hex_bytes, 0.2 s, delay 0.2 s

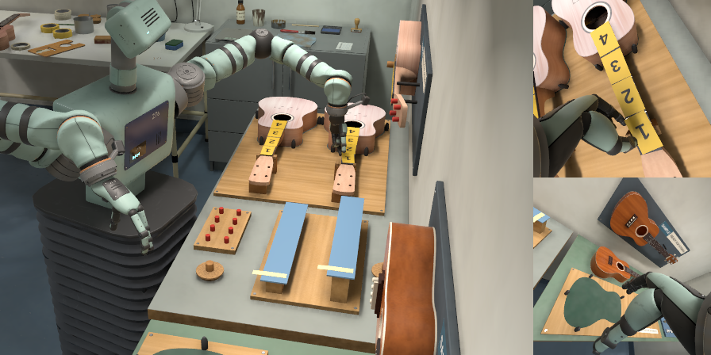R -238 647 931, 0 100 0, 76 0 -65, 81, tips 13 -10 103, 18 89 104, 3 90 105. L 242 845 1683, 15 76 -63, 17 -65 -74, 13, tips 12 -21 105, 13 -58 106, 5 -36 62. Base. Camera 934, 1 49 87, 100 -2 0

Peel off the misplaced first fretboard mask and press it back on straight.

8008008008008008000008008008008008008008008008008038047FC800800800D91800800800800800800800800800800800800
